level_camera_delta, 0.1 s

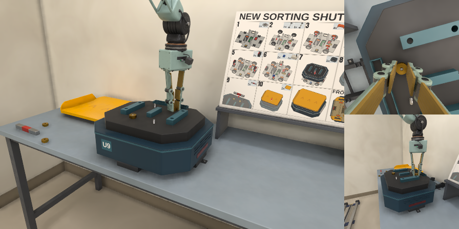R 18 322 999, 0 100 0, -77 0 -63, 26. Base. Camera 510, 1 34 94, 100 -3 0

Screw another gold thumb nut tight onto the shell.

R500500500500541500487 B500500500
